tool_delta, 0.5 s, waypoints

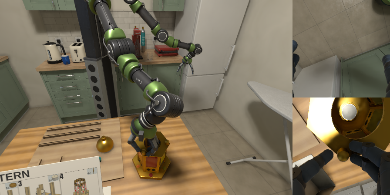R -6 463 342, 0 100 0, 98 0 -18, 24, tips 0 -21 145, 12 20 146, -12 21 147. L 395 530 1305, 0 100 0, -95 0 31, 126, tips 0 75 145, 12 -74 147, -12 -74 147. Base. Camera 1484, 1 54 84, 100 -1 0

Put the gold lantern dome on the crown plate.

R513471473485478493511t500494500i500505500m500505500 L500500500 B500500500
